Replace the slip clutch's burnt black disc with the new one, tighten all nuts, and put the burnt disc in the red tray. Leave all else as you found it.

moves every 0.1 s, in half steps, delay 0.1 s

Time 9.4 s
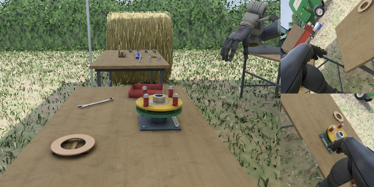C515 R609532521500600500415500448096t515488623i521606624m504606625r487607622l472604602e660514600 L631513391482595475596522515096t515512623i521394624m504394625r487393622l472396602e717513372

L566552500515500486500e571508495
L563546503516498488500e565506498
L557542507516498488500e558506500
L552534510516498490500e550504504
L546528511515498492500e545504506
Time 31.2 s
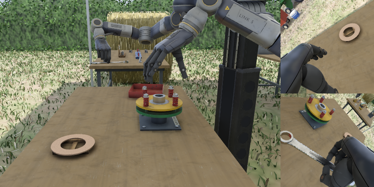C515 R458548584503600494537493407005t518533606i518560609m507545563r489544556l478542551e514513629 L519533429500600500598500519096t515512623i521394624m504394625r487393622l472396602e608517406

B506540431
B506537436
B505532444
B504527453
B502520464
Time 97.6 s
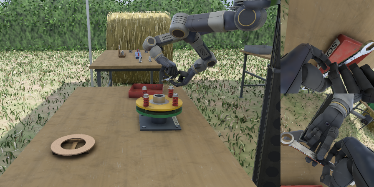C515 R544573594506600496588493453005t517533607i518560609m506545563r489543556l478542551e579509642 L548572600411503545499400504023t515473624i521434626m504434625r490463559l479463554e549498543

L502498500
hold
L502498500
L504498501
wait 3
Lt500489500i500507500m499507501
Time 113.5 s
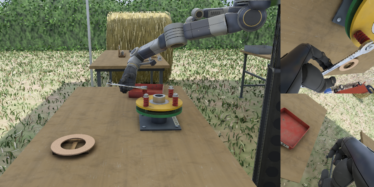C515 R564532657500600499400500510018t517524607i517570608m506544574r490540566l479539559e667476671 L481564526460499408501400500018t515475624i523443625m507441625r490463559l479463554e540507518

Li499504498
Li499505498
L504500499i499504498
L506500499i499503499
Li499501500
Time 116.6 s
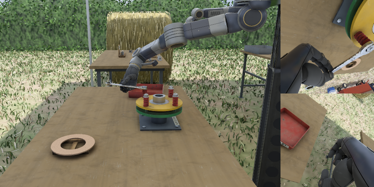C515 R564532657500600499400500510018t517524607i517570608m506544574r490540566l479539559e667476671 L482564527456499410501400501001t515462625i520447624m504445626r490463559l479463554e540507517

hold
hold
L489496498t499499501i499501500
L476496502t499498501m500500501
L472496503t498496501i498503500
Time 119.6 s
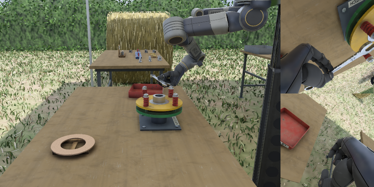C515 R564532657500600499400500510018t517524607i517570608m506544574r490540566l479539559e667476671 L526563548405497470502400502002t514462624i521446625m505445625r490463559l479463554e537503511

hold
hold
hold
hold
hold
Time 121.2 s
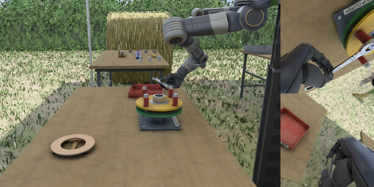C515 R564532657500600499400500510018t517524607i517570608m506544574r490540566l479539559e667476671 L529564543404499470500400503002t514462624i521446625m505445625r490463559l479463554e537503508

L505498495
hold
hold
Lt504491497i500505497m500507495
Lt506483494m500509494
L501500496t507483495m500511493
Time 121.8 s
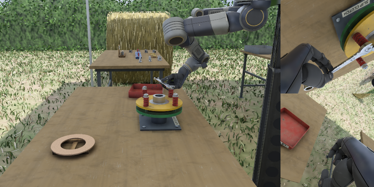C515 R564532657500600499400500510018t517524607i517570608m506544574r490540566l479539559e667476671 L530564542404499470500400503001t514462624i521446625m505447624r490463559l479463554e537503508

Lm500513492
Li500506498
hold
Lm504512492
hold
hold
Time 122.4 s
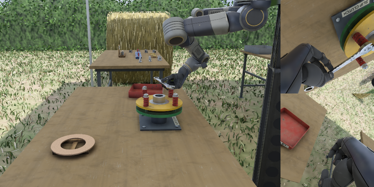C515 R564532657500600499400500510018t517524607i517570608m506544574r490540566l479539559e667476671 L530564542404499470500400504000t515462625i522447624m501448623r490463559l479463554e537503508

L490500494502488500500
L480500493502476500500
L475500490500472500500
L470498487500472502500
L467498483500472502500
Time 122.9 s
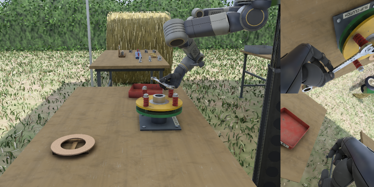C515 R564532658500600499400500510018t517524607i517570608m506544574r490540566l479539559e667476671 L527565541410499455499400504000t516463625i522448624m502449621r490463559l479463554e538505508

L467500481502472500500
L468500479502472500500e498490500
L471498480500474502500e496478509
L482498486500482502500e498484507
Le498490500
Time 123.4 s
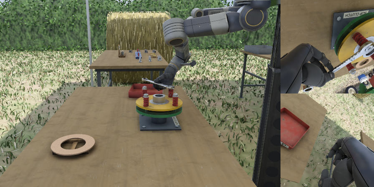C515 R564532657500600499400500510018t517524607i517570608m506544574r490540566l479539559e667476671 L520565537424499435499400504000t516463625i522448624m502449621r490463559l479463554e537504509

hold
hold
L488498486502488501500
L478498479500474502500e499492502
L475500475500470500500e498484509
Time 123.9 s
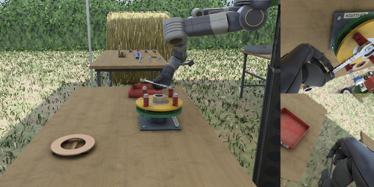C515 R564532657500600499400500510018t517524607i517570608m506544574r490540566l479539559e667476671 L518564536429499430499400503000t516463625i522448624m502449621r490463559l479463554e537503509

L477500475502470500500e499490504
L479498474502468501500
L481498474502468501500
L485500473500470500500
L488500474500472500500
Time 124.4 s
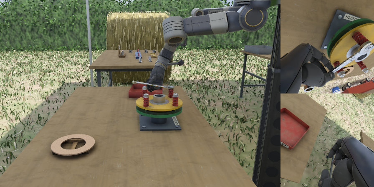C515 R564532657500600499400500510018t517524607i517570608m506544574r490540566l479539559e667476671 L513564529452499412498400502000t516463625i522448624m502449622r490463559l479463554e537502510

L494500483502482500500
L500498492
hold
R503498497
hold
L506500501500506502500
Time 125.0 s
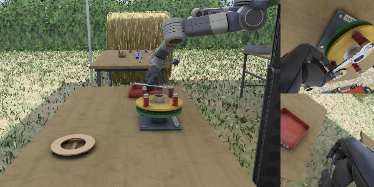C515 R564532657500600499400500510018t517524607i517570608m506544574r490540566l479539559e667476671 L511564527462499408497400502000t516463625i522448624m502449622r490463559l479463554e537503509

L509500504500508502500
L507498502500506500500
hold
hold
hold
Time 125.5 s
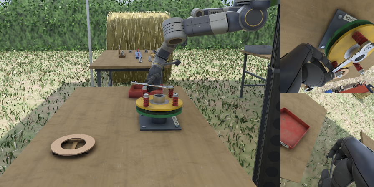C515 R564532657500600499400500510018t517524607i517570608m506544574r490540566l479539559e667476671 L512564528458499409498400502000t516463625i522448624m502449622r490463559l479463554e537503510

Lt498513499i500498500m498494503
Lt499511499i500496500m497491504
Lt500511498i500496500m497488505
Lt500510499m499497501
Lt500504500i500503499m501504498
Lt499501502i500507499m502506498
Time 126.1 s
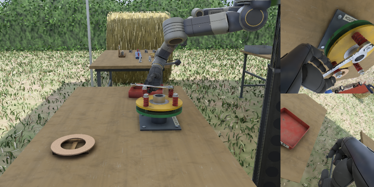C515 R564532657500600499400500510018t517524607i517570608m506544574r490540566l479539559e667476671 L512564528458499409498400502020t516476623i522442624m499439626r490463559l479463554e537503510

L501500498t500498501i500507499m501504498
Li500507499
Lt500499500i499506499
hold
Li499501498
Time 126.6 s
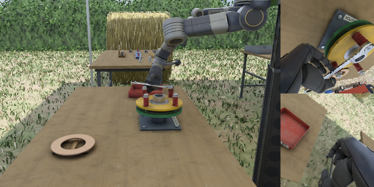C515 R564532657500600499400500510018t517524607i517570608m506544574r490540566l479539559e667476671 L512565528458499409498400502014t515476625i522449624m501445623r490463559l479463554e537503510

Li499494500
hold
Li500492501
L500498498502500501500i501496500m500501500
L495496495503500505500i501501500m501503500
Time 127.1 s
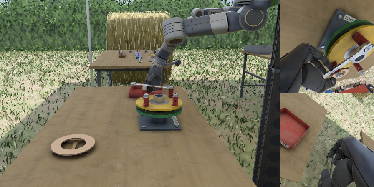C515 R564532657500600499400500510018t517524607i517570608m506544574r490540566l479539559e667476671 L512565528458499409498400502018t515477625i521443624m500445623r490463559l479463554e537503510

L493496496i501504500m501504500
Li500505500m502505499
L501498498
Lm501502498
Lm499499498
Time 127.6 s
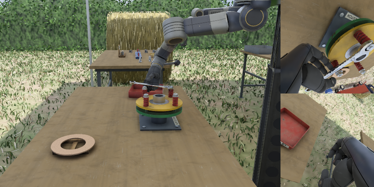C515 R564532657500600499400500510018t517524607i517570608m506544574r490540566l479539559e667476671 L511564528458499409500400501014t515476625i522446624m502448624r490463559l479463554e537502509

Lm499496499
Lm498495500
Lm499495501
Li500502499m500500501
Li500503498m500502501
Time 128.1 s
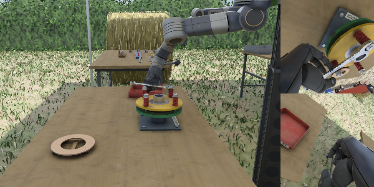C515 R564532657500600499400500510018t517524607i517570608m506544574r490540566l479539559e667476671 L511564528458499409500400501017t515476625i522445625m500443623r490463559l479463554e537502509

Li500504498m501503500
hold
Li499502499
Li499501500
Lt500493500i498505500m501500502
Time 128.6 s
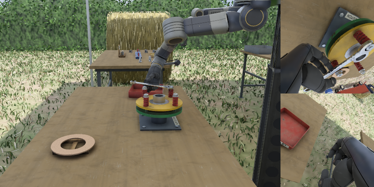C515 R564532657500600499400500510018t517524607i517570608m506544574r490540566l479539559e667476671 L511564527458499409500400501015t515476625i522447623m501445623r490463559l479463554e537502509

Lt500486500i498506499m502500502
Li498506499
Lm502501500
Lt500491498i500503499
Lt500488497i502503499
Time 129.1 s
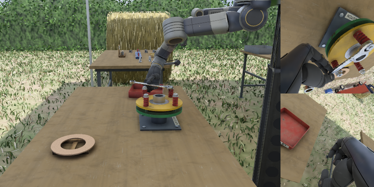C515 R564532657500600499400500510018t517524607i517570608m506544574r490540566l479539559e667476671 L511564527458499409500400501004t515466625i519449625m504446625r490463559l479463554e537502509

Lt501485496i502501499
Lt501485495i502500499
Lt501486494i502501499
Li501505498
hold
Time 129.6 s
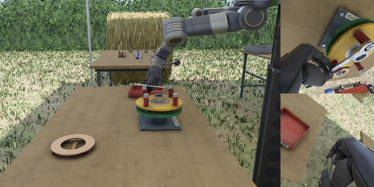C515 R564532657500600499400500510018t517524607i517570608m506544574r490540566l479539559e667476671 L511564528458499409500400501001t515459624i523443626m504443626r490463559l479463554e537502509

hold
L490498500
L478496501
L472496503
L472496503
L484496500
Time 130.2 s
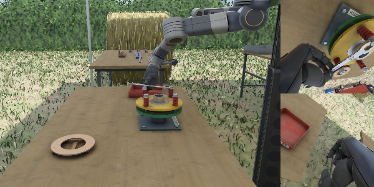C515 R564532657500600499400500510018t517524607i517570608m506544574r490540566l479539559e667476671 L507564528458499409500400501001t516459623i524443626m504443626r490463559l479463554e537502510

L496498499
L501498498
hold
L501494498
L498470500
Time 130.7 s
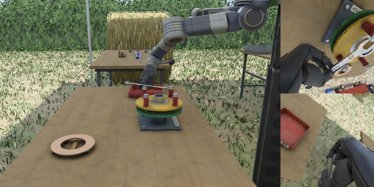C515 R564532657500600499400500510018t517524607i517570608m506544574r490540566l479539559e667476671 L505563529458499409500400501001t516458623i524443626m504443626r490463559l479463554e537502511

L500446508502506500500e495464495
L527448535500526500500e496456509
L558464562500546498500e501450529
L576480576498558499500e505458546
L581492581498562499500e508478551
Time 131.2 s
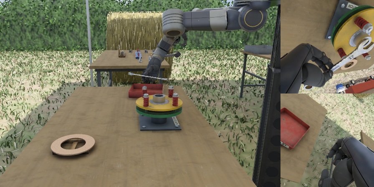C515 R564532657500600499400500510018t517524607i517570608m506544574r490540566l479539559e667476671 L509553537441500419499400500001t516458623i524443626m504443626r490463559l479463554e537493513

L579508578502560491500e508496539
L568520570508554484500e507502527
L551546549514542472500e500512500
L532566531519528458500e492528467
L514576515521514452500e490546441
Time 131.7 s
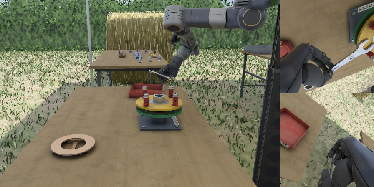C515 R564532657500600499400500510018t517524607i517570608m506544574r490540566l479539559e667476671 L528558559409513460487401498001t516458623i524443626m504443626r490463559l479463554e539491521

L502580501521504452500
L495582495521500452500
L495582495521500452500
L495572495518500456500
L497560497516500465500
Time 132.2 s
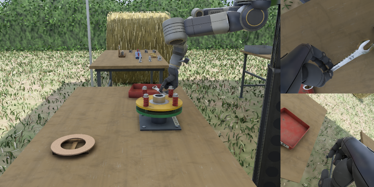C515 R564532657500600499400500510018t517524607i517570608m506544574r490540566l479539559e667476671 L529583561424559473444419481001t516458623i524442626m504443626r490463559l479463554e537504504

L499534496509500479500
hold
hold
hold
L501512498e499502506
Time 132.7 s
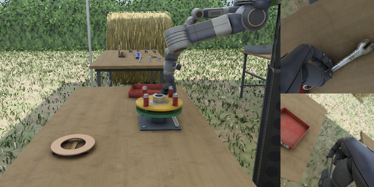C515 R564532657500600499400500510018t517524607i517570608m506544574r490540566l479539559e667476671 L529592561435573478431432476001t516458623i524442626m504443626r490463559l479463554e539510498

L500526498e502508508
L500518500
hold
L501502498t499506502m500504499
Lt498509503i498506498m500506498
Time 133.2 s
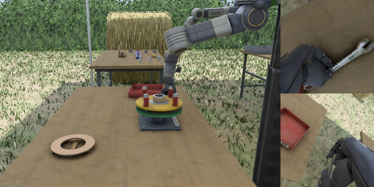C515 R564532657500600499400500510018t517524607i517570608m506544574r490540566l479539559e667476671 L529595561435573478431432476000t516459623i524443626m504444626r490463559l479463554e539511499

Lt500512501i497501500
Lt501511498m499502497
L501500498t501504497i498497501m499498498
Lt500498499m499494500
Lt500495500i500499500m500491502
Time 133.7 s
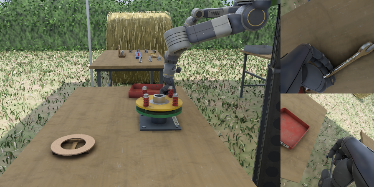C515 R564532657500600499400500510018t517524607i517570608m506544574r490540566l479539559e667476671 L529596561435573477431432476012t516473623i521445625m503447623r490463559l479463554e539512499

Lt500495500m502489505
Lt500497500i501500500m502491505
Lm503494504
Lm501496503
Lm500497503
Lm498497502
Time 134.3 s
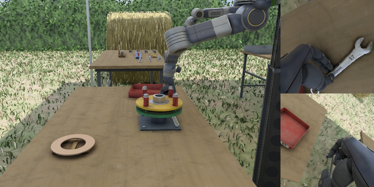C515 R564532657500600499400500510018t517524607i517570608m506544574r490540566l479539559e667476671 L529595562435573478431432476008t516467623i521444625m506444626r490463559l479463554e539511499

Lm497497501
Lm497498500
L501498498m497497499
L515484504m499497499
L531464509m501497499
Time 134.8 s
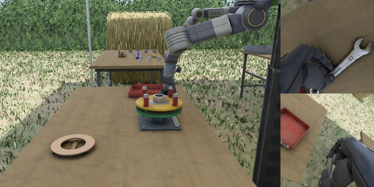C515 R564532657500600499400500510018t517524607i517570608m506544574r490540566l479539559e667476671 L529595561435573477431432476008t516467623i521444625m502443625r490463559l479463554e539511499

L533434508t500502500m502501500
L524410506t500503501e489456498
L515398503m501502501e489448498
L510392500t500502501e491444496
L506388499m500501500e493442498
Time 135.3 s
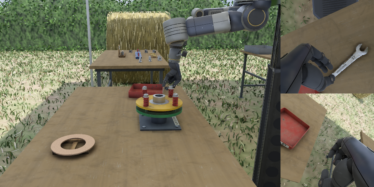C515 R564532657500600499400500510018t517524607i517570608m506544574r490540566l479539559e667476671 L536573564435573478431432476011t515470624i521444625m504444626r490463559l479463554e537502499

L501388496500494500500e496446491
L494400483502476493500e499458478
L488420468505458488500e501472463
L485450456509446486500e504490450
L482474451511438485500e508502440
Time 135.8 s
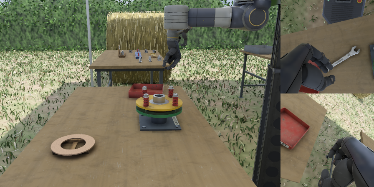C515 R564532657500600499400500510018t517524607i517570608m506544574r490540566l479539559e667476671 L535547559446577467434437459011t515471625i521444625m504444625r490463559l479463554e536490493

L481488449513436485500e514510431
L483490448515438486500
L483492448518438489500
L483492448519436493500
L485492446519436495500e539516423
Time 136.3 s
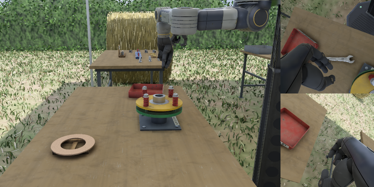C515 R564532657500600499400500510018t517524607i517570608m506544574r490540566l479539559e667476671 L531544545481588457465453419011t515471625i521444625m504444625r490463559l479463554e541493474

L485492446519438495500e545516423
L485494446520438497500e550520428
L487494446519438502500e558518426
L486492444520438505500
L489492445520438505500
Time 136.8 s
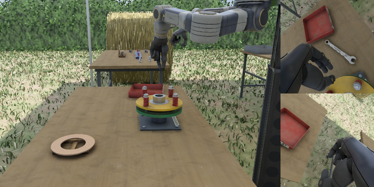C515 R564532657500600499400500510018t517524607i517570608m506544574r490540566l479539559e667476671 L527542531505596471520471406011t515471625i521444625m504444625r490463559l479463554e554498452

L489492445518438508500
L489494445517438510500
L489494445515438513500e571514460
L491492447514438513500e570510465
L492494450512440514500e561514473
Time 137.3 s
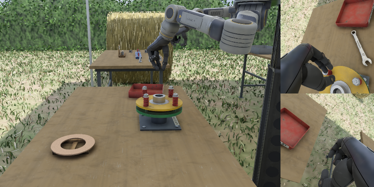C515 R564532657500600499400500510018t517524607i517570608m506544574r490540566l479539559e667476671 L523540516507600493572490431011t515471625i521444625m504444625r490463559l479463554e575504437

L494496458510448514500e549516482
L498496476504470509500
L500498492
hold
L502500500500500500500
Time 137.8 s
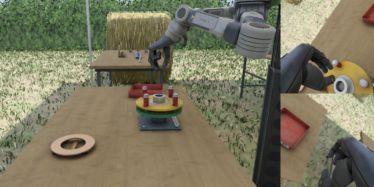C515 R564532657500600499400500510018t517524607i517570608m506544574r490540566l479539559e667476671 L522540509500600500590500456011t515471625i521444625m504444625r490463559l479463554e585507432

hold
B501501501
B502508508
B503521521
B504536535
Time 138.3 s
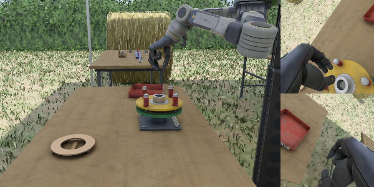C515 R561533655499600499400500508018t517524607i517570608m506544574r490540566l479539559e665476670 L522539507499600499591500458011t515471625i521444625m504444625r490463559l479463554e586507431

L496504484 B505547547
B506554554
B506556556
B506553554
B505546547
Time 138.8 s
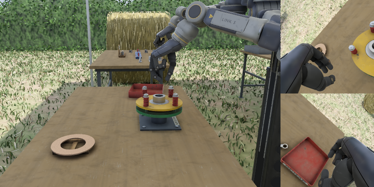C515 R532532608500600500401500489018t517524607i517570608m506544574r490540566l479539559e634475647 L522540455500600500597500476011t515471625i521444625m504444625r490463559l479463554e599507398

B504536537
B503524524
B501510510
hold
hold
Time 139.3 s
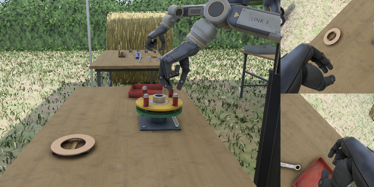C515 R522532584500600500402500479018t517524607i517570608m506544574r490540566l479539559e616476629 L526540430500600500599500486011t515471625i521444625m504444625r490463559l479463554e610507377

hold
hold
hold
hold
hold
